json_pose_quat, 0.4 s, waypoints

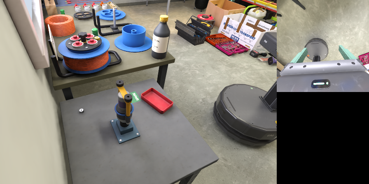R 464 -192 1011, 0 0 -100, 0 -100 0, 110. Base. Camera 1068 936 1265, -6 -73 -69, -100 3 4
{"arm": {"position": [0.464, -0.192, 1.011], "rotation": [0.001, -1.000, 0.000, 0.000], "gripper": 0.110}, "base": [0.000, 0.000, 0.000]}

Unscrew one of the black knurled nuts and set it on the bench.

{"arm": {"position": [0.465, -0.193, 1.011], "rotation": [0.000, -1.000, 0.000, 0.000]}, "base": [0.044, 0.003, 0.143]}
